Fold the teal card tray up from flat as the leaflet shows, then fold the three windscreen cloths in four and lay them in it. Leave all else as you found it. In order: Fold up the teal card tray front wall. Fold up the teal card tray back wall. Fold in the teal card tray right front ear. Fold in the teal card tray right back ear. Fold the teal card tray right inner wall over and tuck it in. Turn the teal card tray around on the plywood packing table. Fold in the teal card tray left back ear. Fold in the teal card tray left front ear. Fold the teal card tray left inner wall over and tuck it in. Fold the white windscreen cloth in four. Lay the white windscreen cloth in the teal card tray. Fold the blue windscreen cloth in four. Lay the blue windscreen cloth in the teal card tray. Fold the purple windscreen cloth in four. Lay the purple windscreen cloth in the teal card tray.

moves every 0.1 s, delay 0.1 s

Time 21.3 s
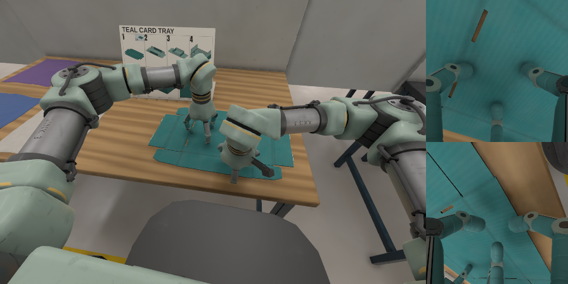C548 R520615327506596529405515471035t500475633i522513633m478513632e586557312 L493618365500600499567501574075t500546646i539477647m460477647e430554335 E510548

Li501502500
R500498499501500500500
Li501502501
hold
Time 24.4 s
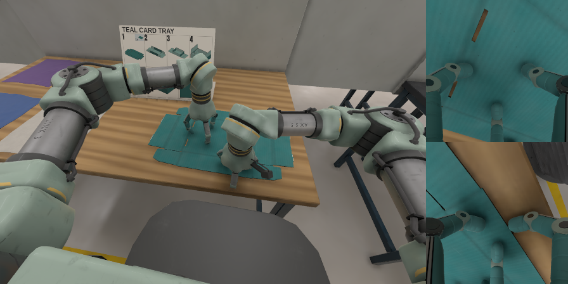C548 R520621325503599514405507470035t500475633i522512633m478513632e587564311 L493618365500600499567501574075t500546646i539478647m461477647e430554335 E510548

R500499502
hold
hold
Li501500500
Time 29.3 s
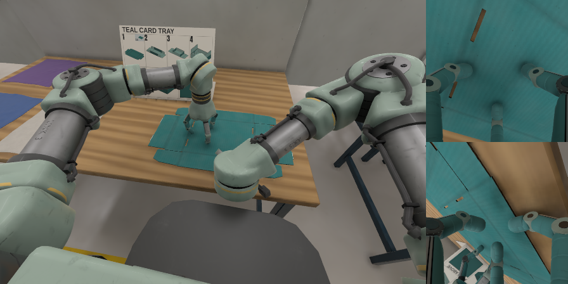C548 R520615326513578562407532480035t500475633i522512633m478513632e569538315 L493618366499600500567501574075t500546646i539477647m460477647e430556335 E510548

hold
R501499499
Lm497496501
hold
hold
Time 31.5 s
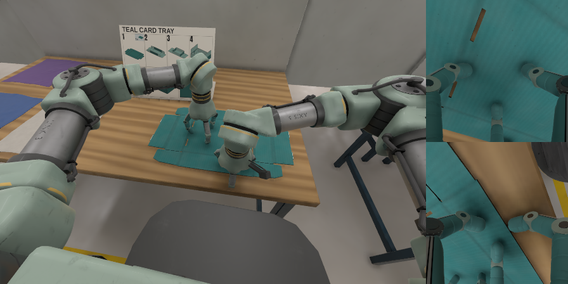C548 R518620325503598520406510466035t500475633i522512633m478513632e584549312 L493617366500600499567501575075t500546646i540477647m461477647e430555335 E510548

hold
Li498503500
hold
R500500500 Li498504500
hold
Lm498497500
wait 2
R500499503
R501499506
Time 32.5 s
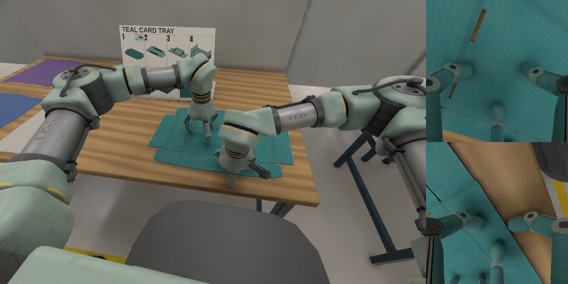C548 R518621326503598520406510466035t500475633i522512633m478513632e584549313 L493617366499600500567501575076t500546646i540477646m460477646e430555335 E510548

R501499507501500500500
R502498506503500499500
R501496504508500499500 Lt500500501m499497502
R501494502513500498500
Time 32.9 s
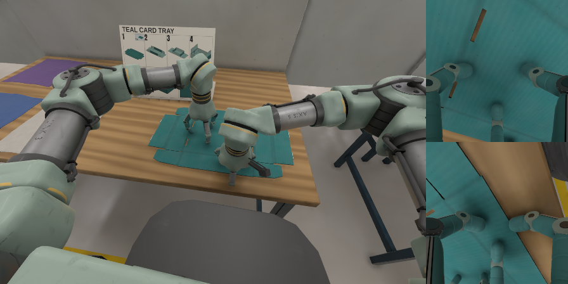C548 R518620327504597522406511467036t500475633i523514633m478513632e584549313 L493617366499600500567501575076t500546646i540477646m460477646e430555335 E510548

R500492501517500497500 Li498504501
R500490501519500497500e485480502
R500488501520500497500i496498498e484479503
R500486501520500497500i495497498
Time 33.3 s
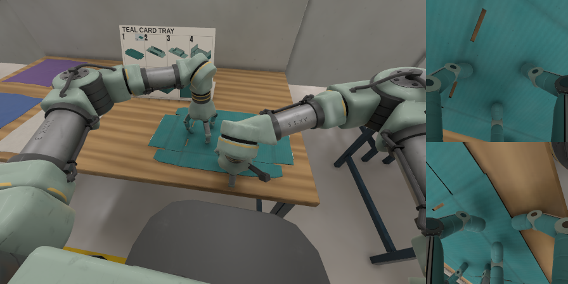C548 R518618328507592539407520469038t500475633i526515634m478513632e581544313 L493617366500600500567500575075t500546647i539477647m460477647e430555335 E510548

R500484501519500497500i493496497
R500484502517500498500
R501485502i498499499 Lt500500499
R501485504506500499500i501501500
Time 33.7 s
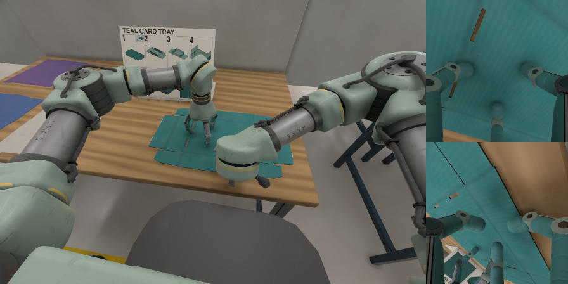C548 R518614329509583555408528473034t500475633i520512632m478513632e575539314 L493618366500600500567501575075t500546647i539478647m460478647e430556335 E510548

R502485506i502501501
R502486508 Li498503500
R503489510499500500500 Lm499496500
R503493513496500501500
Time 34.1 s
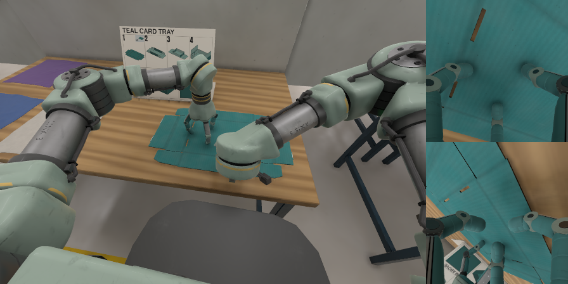C548 R519610331510582556408529474035t500475633i522513633m478513632e576536313 L493618366500600499567501575075t500546646i539478647m460478647e430556335 E510548

R503496515494500501500
R503498515492500501500
R502499511494500501500 Lm499495501
hold
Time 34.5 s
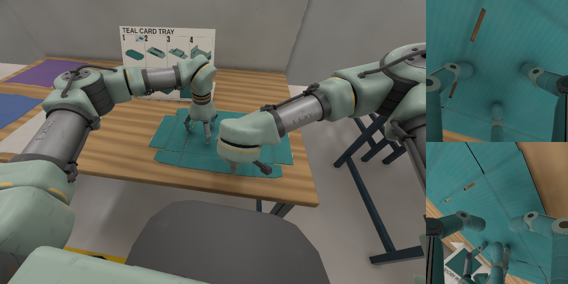C548 R520610336509586551408526472035t500475633i522513633m478513632e580537312 L493618366499600500567501575075t500545646i540478646m460478646e430556335 E510548

Lt500500501i498502501
hold
hold
Lm499496502
hold
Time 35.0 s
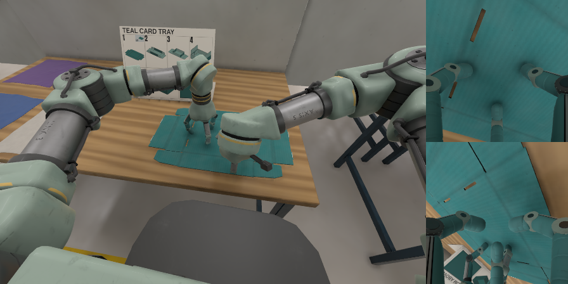C548 R520610336509586550407525472035t500475633i522513633m478513632e581537312 L493618366500600500567500575075t500545647i540477647m460477647e430556335 E510548

R500500496499500500500 Lt500501500
R499500492498500500500
R498502485496500501500
R496505479495500501500
R496508477493500501500
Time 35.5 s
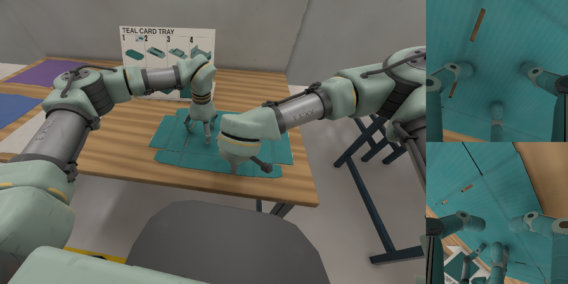C548 R519610333508588547407524471035t500475633i522513633m478513632e581538312 L493618366500600499567501575075t500546647i540477647m461477647e430556335 E510548

R496511477492500501500 Lm499495501
R497514481492500501500
R497516486491500502500
R498517492489500502500
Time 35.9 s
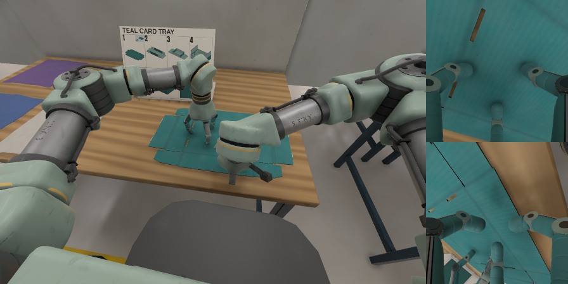C548 R518614327507591540407521469035t500475633i522513633m478513632e580542313 L493618366500600499567501575075t500546647i540477647m461477647e430556335 E510548

R499519496486500503500 Lt500500499
R500517498486500503500
R500514499489500502500
R500508500493500501500
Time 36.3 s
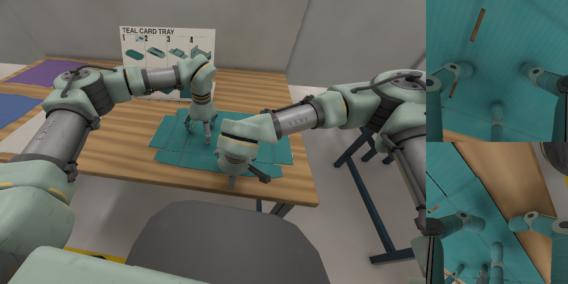C548 R518620325505596527407514467035t500475633i522513633m478513632e583548313 L493618366500600499567501575075t500546646i540477647m461477647e430556335 E510548

Lm499495500
hold
hold
Lt500500501
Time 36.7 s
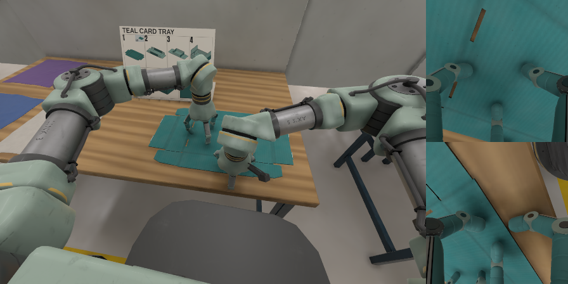C548 R518621325504597524407512467035t500475633i522513633m478513632e583549313 L493618366499600500567501575076t500546646i539478647m460476646e430556335 E510548

Li498502500
Lm500497501
R501499503
R502499507 Lm500498501
R502499509501500500500
R502498508502500500500e502495499 Lm500499502
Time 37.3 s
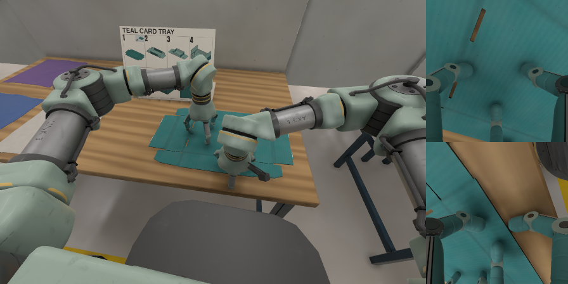C548 R518621326504597524407512467035t500475633i522513633m478513632e584549313 L493618366500600500567500575076t500546647i539477646m460475646e430556335 E510548

R501497505506500499500 Li498502501
R501495503509500499500
R501494501512500498500
R501494501512500498500i497499499 Lm500499501
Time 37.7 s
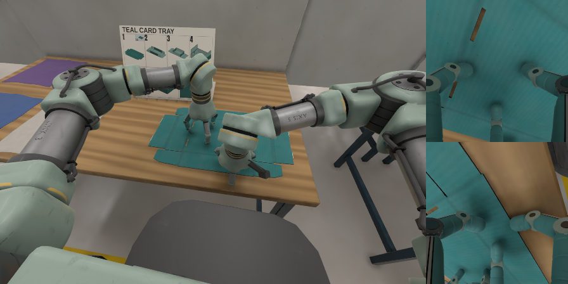C548 R518620328505595529407515467037t500475633i525514634m478513632e583546313 L493618366500600499567501574076t500546647i540478647m460476647e430556335 E510548

R500495500i496498498 Lm500500501
R500496500506500499500i495497498
Ri494496497
R500498501i493496497
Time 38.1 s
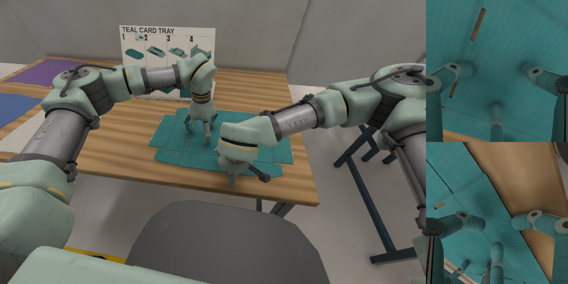C548 R518618328507592538407519469038t500475633i526515634m478513632e581544313 L493617366500600499567501574076t500546647i540478647m460476647e430555335 E510548

Ri493495496 Lt500499499
Ri492495496 Li498501500
Lm501500501
R500497501i492496496 Li497500500
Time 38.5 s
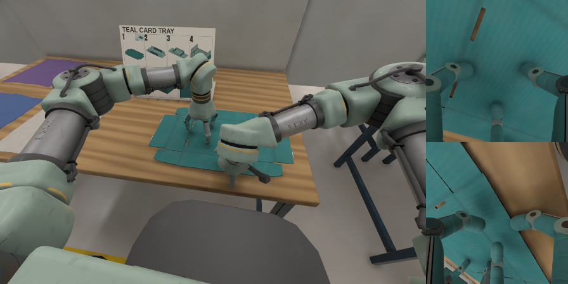C548 R518618328507592538407520469037t500475633i524513633m478513632e581544313 L493617366500600499567501574075t500545646i540478646m460477647e430555335 E510548

R500496501 Lt500501501i497500501
R500495501i492496496
R500495502
R500496501i497499499 Li497499501m501500500
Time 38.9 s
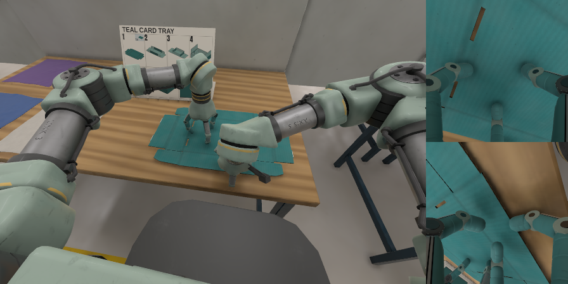C548 R518617329507592539407520469033t500475633i519511631m478513632e581543313 L493617366500600499567501574075t500546647i540478647m460477647e430555335 E510548

Ri503502502
Ri505503503
hold
hold
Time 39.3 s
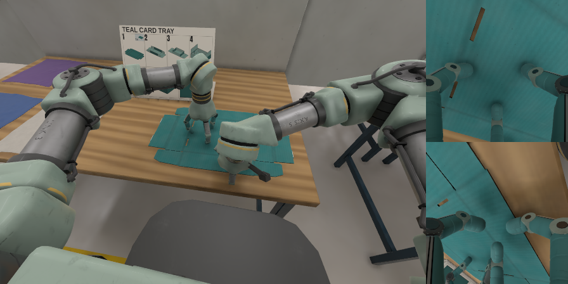C548 R518617329507592539407520469034t500475633i521512632m478513632e581543313 L493617366499600500567500574075t500545647i540478647m460477646e430555335 E510548

R502497499t500495500i505503500m496502500
R505494498 Lt500500499
R510489496 L499506499m501500501
R514485495 Li497499501
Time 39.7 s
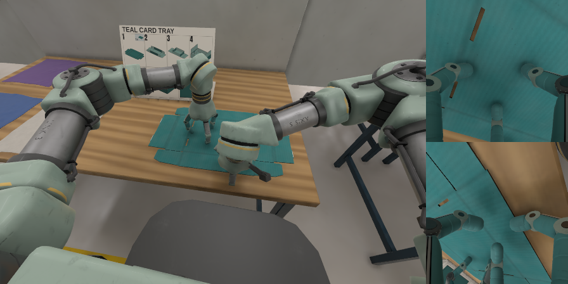C548 R519616328507592539407520469042t500471633i525514632m475514632e582542313 L493617366499600500567501574075t500545646i539478647m460477646e430555335 E510548

R518485494 L500505498
R521488494 L500504498t500500501
R522492494 L501504498i498498501m502500501
R523496494 L502505498i498498500
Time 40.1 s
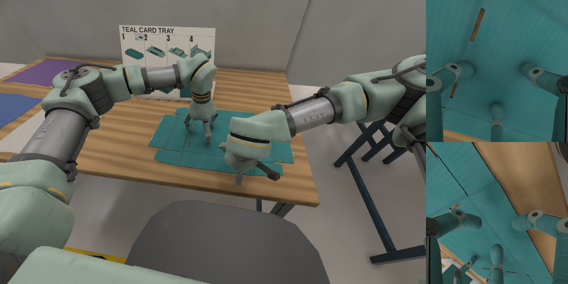C548 R524612327507592539407520469044t500470633i526515632m474515632e588539310 L493617366499600500567501574075t500545646i539478647m460477647e430555335 E510548

R524498495 L503505498
R525499495 L505505498
R525499495 L507505498
R525499495501500500500 L510505497
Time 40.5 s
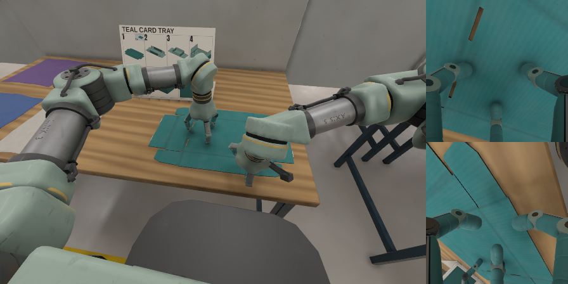C548 R531612325507592539407520469044t500470633i526515632m474515632e596539307 L493617365500600499567501574076t500545647i540476647m462476647e431555335 E510548

R525499495 L512505497i496500500m499503501
R526500495 L514505497i496501500
R526500495e524499485 L516505497i496502500m496504501
R526500494e524499484 L517505497m496503500
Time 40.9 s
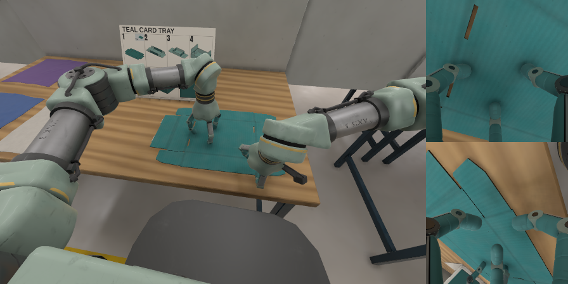C548 R539612324507592540407520469044t500470633i526515632m474515632e603539302 L497617365500600499567501574074t500545647i539475647m464476647e434555336 E510548

R526499494e526497482 L519505496t500501499i497503500m495503500
R527499494 L521505496m494503500
R527499495 L523504496i498503500
R527499495 L524504496i499503500m494500501
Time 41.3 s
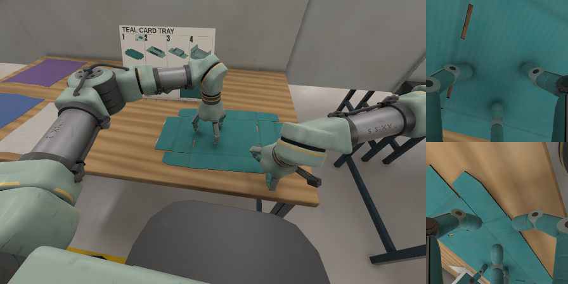C548 R547612323507592540407520469044t500470633i526515632m474515632e611539297 L502618365499600500567501574073t500546646i538476646m463480646e439556337 E510548

R527500495501500500500 L526504496m494499501
R528500494 L527504496i499503500m494498501
R529500494 L529504495t500499501i499503501
R529499494 L531504495
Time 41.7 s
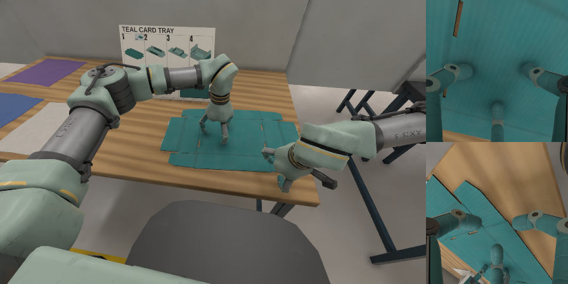C548 R555612321506591540407520469044t500470633i526515632m474515632e619539290 L509617364499600499567501574074t500546646i539477646m462478646e446555337 E510548

R529499495 L533504495m494499502
R529500495 L534504495
R529500495501500499500e523501472 L535504495m496498501
R530500495e523501470 L536505495
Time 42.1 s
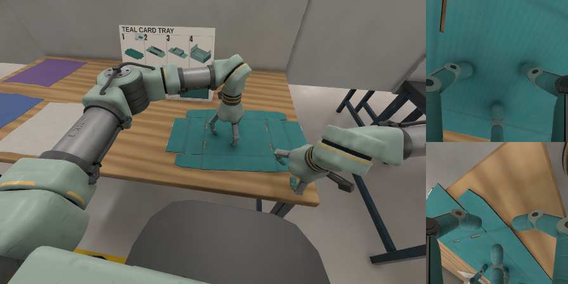C548 R563612320506591540407520469044t500470633i526515632m474515632e627540281 L518617363499600499567501574075t500545647i539477647m460477647e455555337 E510548

R530500495e522501469 L538505495
R531500494e522503467 L539505494t500501500
R531500494 L541505494m497501501
R531500494 L543505494
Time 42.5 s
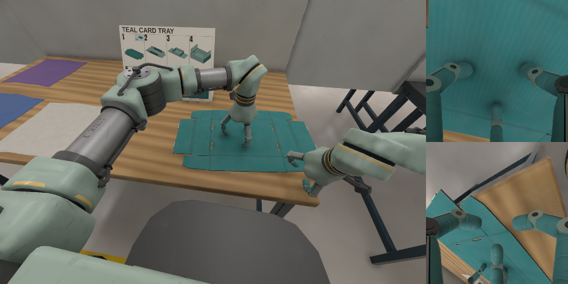C548 R573612318507591541407521469044t500470633i526515632m474515632e634541271 L529617362499600499567501574076t500545647i540477647m459476647e466555336 E510548

R531501495 L543505494i498502500
R529501495 L541505494m498501501
R524500496 L535505494501500499500
R518499497 L526505496
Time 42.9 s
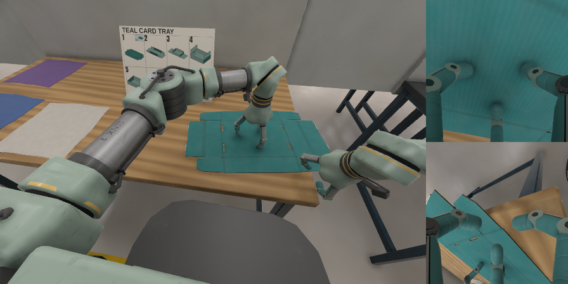C548 R578615315507591541407521469044t500470633i526515632m474515632e635545259 L538620358499600499567501574076t500546647i539478647m460477647e475558330 E510548

L516505497m498501500
R505499499
hold
hold
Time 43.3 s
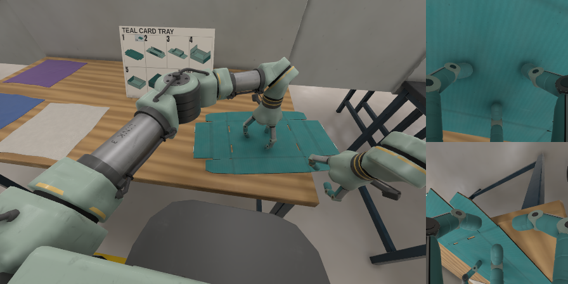C548 R582615314507591541407521469044t500470633i526515632m474515632e636546256 L543620358499600500567501575076t500546647i540477647m460476646e479558328 E510548

Lm498502501
Li497502500
R499499500
hold
R498499500 Li496502500m498503501
R498499500
hold
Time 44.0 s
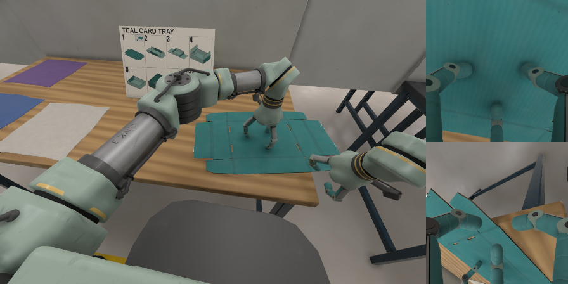C548 R582615314507591541407521469044t500470633i526515632m474515632e636546256 L543620358500600500567501574076t500546647i540477646m460477647e479558328 E510548

Lt500500499
Li496502500m499503500
R499498500 Lm499503501
Lt500500501
Lt500500501
R499499500 Li496502501
hold
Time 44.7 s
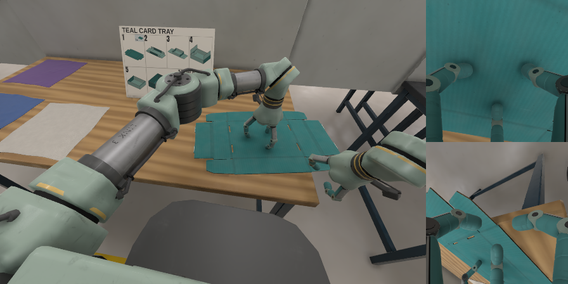C548 R582615315507591541407521469044t500470633i526515632m474515632e636545256 L543620358500600499567501574075t500546647i539478647m460477647e479558328 E510548

L500506499m500502501
Lm500502500
L500507499
L500507499501502500500i496501500
L501507498501503499500
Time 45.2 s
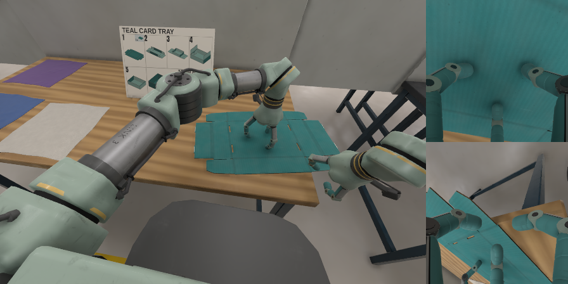C548 R582615315507591541407521469044t500470633i526515632m474515632e636546256 L543620358499600500567501574075t500546647i539478647m460477646e480558328 E510548

L502507498500504499500m501502501
L503507497500504499500i497501500m501502501
L505507496500504499500
L506507495500504499500m501501501
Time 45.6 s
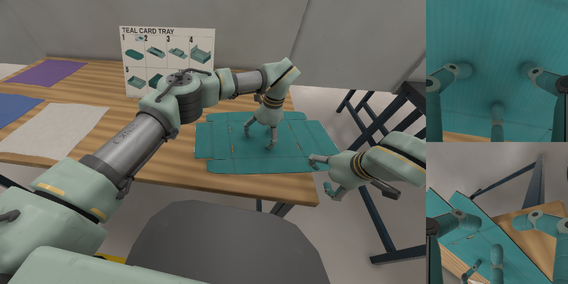C548 R582615315507591541407521469044t500470633i526515632m474515632e636546256 L544620357500600500570501572075t500545647i540476647m461478646e480557328 E510548

L508507494500504499500
L509507493500505500500
L511507492i495504501m497501501
L512507491500505499500m495501501
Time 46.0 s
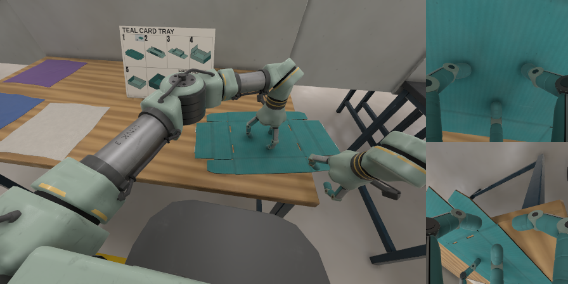C548 R586613317507591541407521470044t500470633i526515632m474515632e640544258 L550618359499600500573501569073t500546647i540476647m465478646e487555329 E510548

L513507490500505499500i495504500m494500501
L513507489500505499500m493499501
L514507488500504499500t500500499i494505500m492498501
L516507487500504499500m492497501
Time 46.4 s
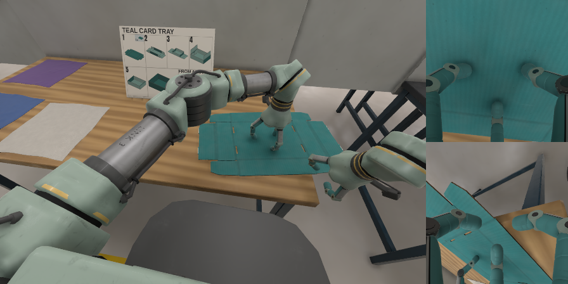C548 R582615315507591541407521469044t500470633i526515632m474515632e636546256 L550620354499600500575500566073t500546647i540476646m464480646e486557325 E510548

L517507487500504499500m491496501
L517507487500505499500m492496501
L517506487500505499500t500500501m492496502
L516506488
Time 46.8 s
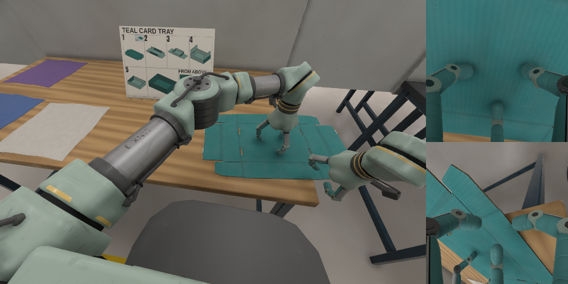C548 R581615315507591541407521469044t500470633i526515632m474515632e636546256 L554620351499600500578501563073t500546646i539477646m462479646e490557323 E510548

L514506489500503499500i497505501m491496502
L510507491i496504500
L507507493500502499500m490498501
Lm490498501
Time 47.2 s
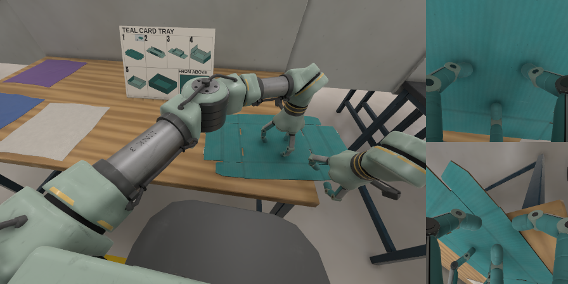C548 R586613317507591541407521470044t500470633i526515632m474515632e640544258 L562618351499600500580501561074t500546647i540478647m462476646e498555323 E510548

hold
Lm490499501
Li496502500
Lm492500501
L501505497i495502500
L500502497m495501501
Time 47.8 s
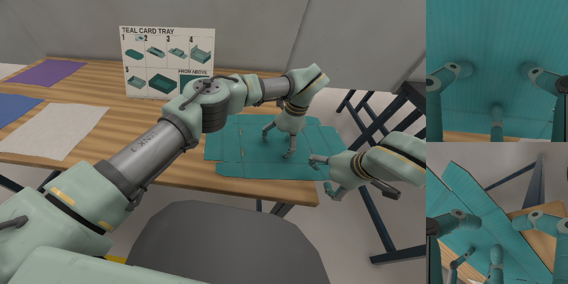C548 R586613317507591541407521470044t500470633i526515632m474515632e640544258 L562618351499600500580501560078t500545647i540478647m457475646e498555323 E510548

L499497499
L496490501m498502501
L493487504501497499500i497501500m499502501
L489486506501492499500i501499500m503501500
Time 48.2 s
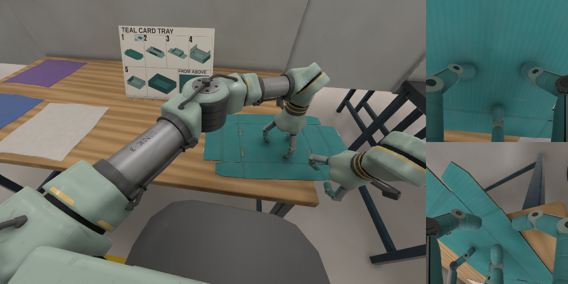C548 R582615314507591541407521469044t500470633i526515632m474515632e636545256 L557618349500600500580500560076t500546647i536480647m454477647e492556321 E510548

L485490508500486500500i503498500m506500500
L482493509500482500500i504498500m506500499
Re500500500 L479496511500479500500e486504508
L477497512500478500500
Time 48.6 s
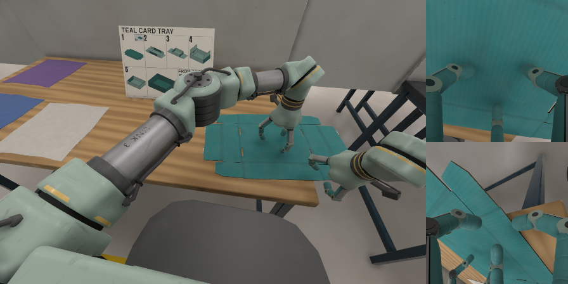C548 R581615314507591541407521469044t500470633i526515632m474515632e636545256 L553616352500600500569500572075t500546647i539478647m460477647e488555323 E510548

L477498511500480500500
L480498509500484500500
L486498505500489500500
L491499502
